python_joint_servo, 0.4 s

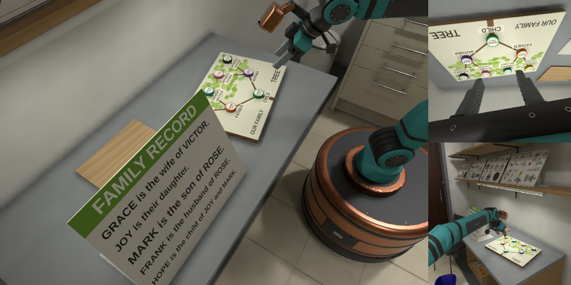R joints 5 -20 112 -6 55 12, 570 -65 196, 52 -14 -84, 26 97 0, 55. Base. Camera 782 695 763, 0 -61 -79, -100 3 -2
arm.servo_j([0.088, -0.342, 1.960, -0.113, 0.964, 0.212])
arm.gripper.move(0.055)
base.move(0.000, 0.000, 0.000)

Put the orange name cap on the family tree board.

finish()
